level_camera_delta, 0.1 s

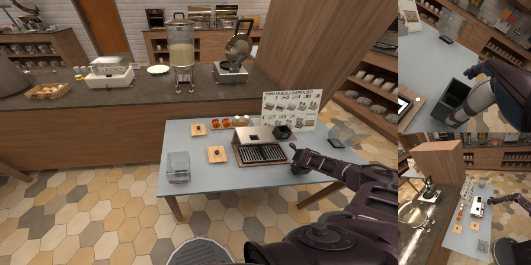R 556 616 371, 17 95 25, 98 -19 5, 81, tips 12 -7 104, 19 86 105, 5 87 105, -8 34 55, -18 32 50. Base. Head -14 46. Camera 712, 0 72 70, 100 0 0

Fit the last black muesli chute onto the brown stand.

R500519499500500500500t500500500i500500500m500500500r500500500l500500500 B500500500 E501500
